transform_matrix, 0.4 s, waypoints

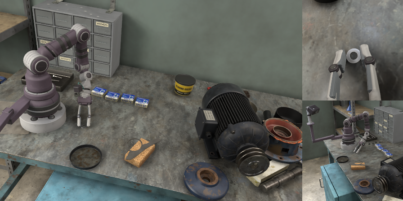R 162 12 17, 22 -70 -68, -95 -30 0, 22. Camera 483 -769 711, -7 83 -56, 98 17 12
matrix: 0.203 -0.955 0.217 0.162 -0.652 -0.298 -0.697 0.012 0.730 0.000 -0.683 0.017; gripper: 0.022

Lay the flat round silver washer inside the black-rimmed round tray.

matrix: 0.203 -0.955 0.218 0.164 -0.653 -0.298 -0.696 0.008 0.730 -0.001 -0.684 0.042; gripper: 0.000
